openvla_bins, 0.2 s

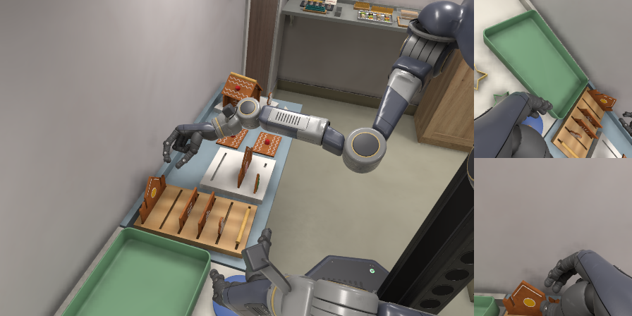R -166 7 879, -48 87 -8, -87 -47 17, 18, tips 15 30 125, 24 64 125, 6 64 125, -10 40 66, -21 39 60. L 7 167 566, -6 -33 94, 72 -67 -19, 96, tips 15 12 123, 21 -106 124, 4 -106 125, -13 -107 122, -28 -104 102. Base. Camera 722, 5 -75 -66

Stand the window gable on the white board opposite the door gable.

106 140 124 129 131 133 49 128 128 128 128 128 128 128 128 128 128 128 128 128 128 128 128 128 128 128 128 128 255 128 128 128 128 128 128 128 128 128 128 128 128 128 128 128 128 128 128
